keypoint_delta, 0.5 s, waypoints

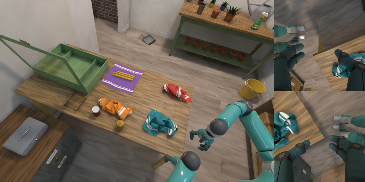R 436 828 234, 0 100 -2, 66 -1 -75, 45, tips 0 -32 145, 12 30 146, -12 31 147. L 270 827 96, 0 100 0, -66 0 75, 75, tips 0 47 146, 12 -46 147, -12 -45 147. Base. Camera 1021, 8 81 58, 100 -9 0

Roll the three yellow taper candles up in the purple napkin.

R500500501504500496497500502t500500500i500500500m500499500 L501500501496500503502500496t500500500i500500500m500500500 B503469515
